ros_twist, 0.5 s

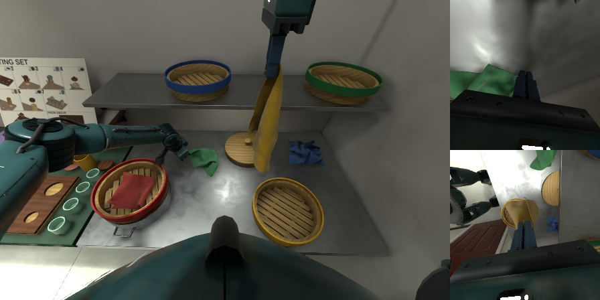R 465 -95 481, 0 0 -100, 100 0 0, 2. L 627 194 45, 38 -3 -93, 68 69 26, 3. Base. Head 0 46. Camera 110 0 612, 70 0 -72, 0 -100 0

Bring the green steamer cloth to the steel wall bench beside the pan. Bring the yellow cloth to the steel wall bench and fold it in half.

right_twist: {linear: {x: 0.000, y: 0.000, z: 0.000}, angular: {x: 0.00, y: 0.00, z: 0.00}}
right_gripper: {position: 0.004}
left_twist: {linear: {x: -0.040, y: 0.053, z: -0.038}, angular: {x: 0.05, y: 0.21, z: -0.14}}
left_gripper: {position: 0.005}
cmd_vel: {linear: {x: 0.000, y: 0.000}, angular: {z: 0.000}}
head: {pan: 0.00, tilt: 0.00}
